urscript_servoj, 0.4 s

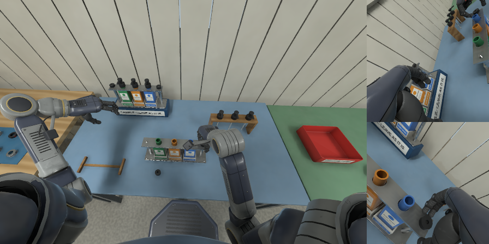R joints -48 8 22 125 -11 -96 9, 390 -67 139, 0 0 -100, 98 20 0, 43, tips 9 12 124, 24 69 125, 7 70 125, -10 40 66, -22 39 59. L joints 62 38 -22 98 73 -105 -64, 448 348 227, 32 -11 -94, -51 81 -27, 71, tips 15 -4 124, 24 -89 126, 6 -90 126, -10 -41 66, -22 -39 60. Torso joints 609. Base. Camera 106 4 662, 60 3 -80, 5 -100 0
servoj([-0.8449, 0.1422, 0.3864, 2.1820, -0.1994, -1.6792, 0.1504]) # right
rq_move(142) # right
set_thumb([0.009, 0.012, 0.124]) # right
set_index([0.024, 0.069, 0.125]) # right
set_middle([0.007, 0.070, 0.125]) # right
set_ring([-0.010, 0.040, 0.066]) # right
set_little([-0.022, 0.039, 0.059]) # right
servoj([1.0893, 0.6596, -0.3897, 1.7020, 1.2757, -1.8330, -1.1171]) # left
rq_move(67) # left
set_thumb([0.015, -0.004, 0.124]) # left
set_index([0.024, -0.089, 0.126]) # left
set_middle([0.006, -0.090, 0.126]) # left
set_ring([-0.010, -0.041, 0.066]) # left
set_little([-0.022, -0.039, 0.060]) # left
set_torso([0.609])
set_base([0.000, 0.000, 0.0000])

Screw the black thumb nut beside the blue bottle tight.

servoj([-0.7139, 0.1525, 0.4534, 2.1623, 0.1431, -1.6811, -0.2896]) # right
rq_move(175) # right
set_thumb([0.015, 0.025, 0.124]) # right
set_middle([0.007, 0.069, 0.125]) # right
set_little([-0.021, 0.039, 0.059]) # right
servoj([1.0900, 0.6599, -0.3892, 1.7006, 1.2760, -1.8333, -1.1185]) # left
set_thumb([0.014, -0.004, 0.124]) # left
set_index([0.024, -0.090, 0.126]) # left
set_middle([0.006, -0.090, 0.125]) # left
set_little([-0.021, -0.039, 0.059]) # left
